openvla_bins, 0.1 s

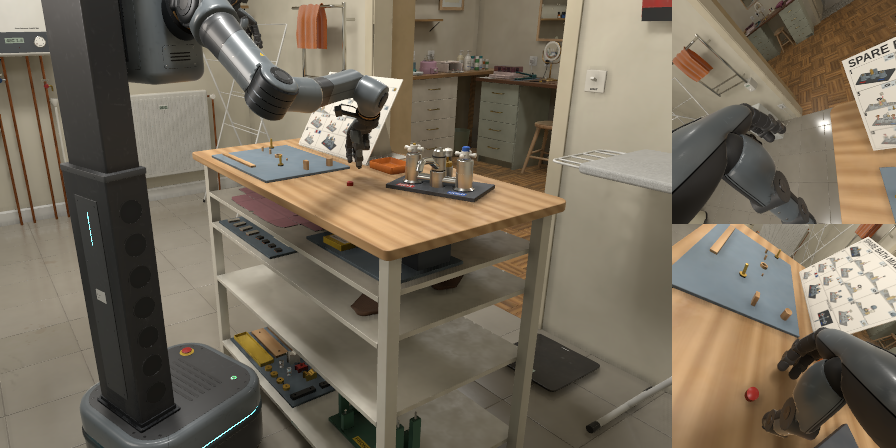R 57 -180 1591, 0 95 32, -18 -32 93, 53, tips 16 12 124, 27 81 125, 6 81 124, -13 41 64. L -315 -642 2025, 1 94 34, -47 30 -83, 96, tips 17 13 122, 29 -106 123, 6 -107 125, -18 -107 121. Base. Camera 1288, -1 -94 -34

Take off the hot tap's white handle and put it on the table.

144 119 123 128 128 128 144 128 128 128 128 128 128 128 128 128 128 128 128 128 128 128 128 128 128 255 128 128 128 128 128 128 128 128 128 128 128 128 128 128 128
